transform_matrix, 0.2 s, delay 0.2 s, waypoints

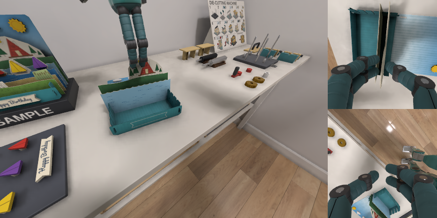R 436 -218 273, 0 0 -100, -100 -7 0, 11, tips 0 -14 146, 12 13 147, -12 13 146. L 451 138 134, -7 -6 -100, 80 60 -9, 9, tips 0 14 145, 12 -13 146, -12 -13 146. Base. Head 11 43. Camera 189 16 229, 72 14 -68, 19 -98 0
right matrix: 0.068 -0.998 -0.004 0.436 -0.998 -0.068 -0.002 -0.218 0.002 0.004 -1.000 0.273; gripper: 0.011; thumb: 0.000 -0.014 0.146; index: 0.012 0.013 0.147; middle: -0.012 0.013 0.146
left matrix: -0.598 0.798 -0.073 0.451 0.801 0.595 -0.060 0.138 -0.005 -0.094 -0.996 0.134; gripper: 0.009; thumb: 0.000 0.014 0.145; index: 0.012 -0.013 0.146; middle: -0.012 -0.013 0.146
base: 0.000 0.000 0.000
head: 0.193 0.748

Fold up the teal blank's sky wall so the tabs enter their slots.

right matrix: 0.067 -0.998 -0.003 0.435 -0.998 -0.067 -0.002 -0.218 0.002 0.003 -1.000 0.273; index: 0.012 0.014 0.147; middle: -0.012 0.012 0.146
left matrix: -0.588 0.806 -0.072 0.455 0.809 0.585 -0.054 0.141 -0.001 -0.090 -0.996 0.168; gripper: 0.010; middle: -0.012 -0.013 0.147
head: 0.202 0.738
